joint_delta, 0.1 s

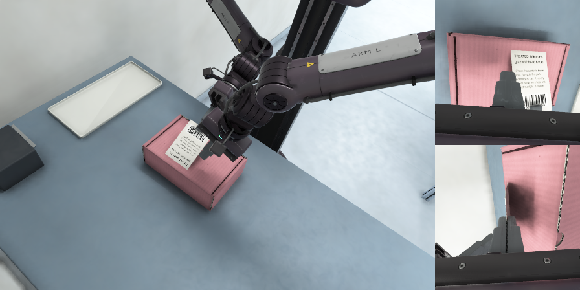R joints -5 26 -71 98 69 -22 -70, 401 -95 131, 90 -6 -42, -42 3 -91, 0. L joints 82 16 -120 87 -37 -5 -23, 472 -37 143, 11 -35 -93, -6 -94 34, 0. Torso joints 909. Base. Camera 852 140 732, -57 -23 -79, -52 84 13

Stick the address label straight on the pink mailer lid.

R493491497471497516519501 L484450515461492499510500 B500500500
